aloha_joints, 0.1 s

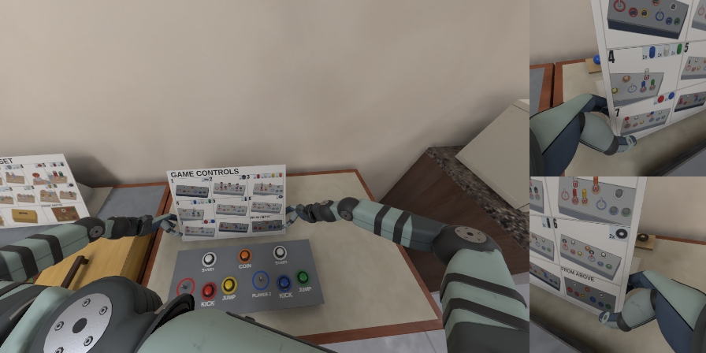R joints 81 26 69 90 26 -4 -25, 455 43 872, -51 56 -66, 86 33 -38, 34, tips 13 16 105, 20 62 105, 5 62 106, -8 34 56. L joints 87 107 57 106 23 -18 -46, 318 409 872, 1 -76 -65, -86 -33 38, 34, tips 13 -16 105, 20 -62 105, 5 -62 106, -8 -34 55. Torso joints 789. Base. Head 16 49. Camera 129 24 1519, 63 18 -76, 28 -96 0
[1.517, 1.867, 0.987, 1.858, 0.396, -0.322, -0.808, 0.42, 0.013, -0.016, 0.105, 0.020, -0.062, 0.105, 0.005, -0.062, 0.106, -0.008, -0.034, 0.055, 1.414, 0.451, 1.210, 1.572, 0.453, -0.072, -0.444, 0.42, 0.013, 0.016, 0.105, 0.020, 0.062, 0.105, 0.005, 0.062, 0.106, -0.008, 0.034, 0.056, 0.789, 0.000, 0.000, 0.000, 0.280, 0.858]

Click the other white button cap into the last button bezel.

[1.512, 1.884, 0.987, 1.875, 0.396, -0.317, -0.817, 0.41, 0.013, -0.016, 0.105, 0.019, -0.061, 0.105, 0.005, -0.063, 0.106, -0.008, -0.034, 0.055, 1.413, 0.465, 1.206, 1.599, 0.449, -0.056, -0.444, 0.41, 0.013, 0.016, 0.105, 0.020, 0.061, 0.105, 0.006, 0.063, 0.106, -0.008, 0.034, 0.056, 0.789, 0.000, 0.000, -0.001, 0.277, 0.858]
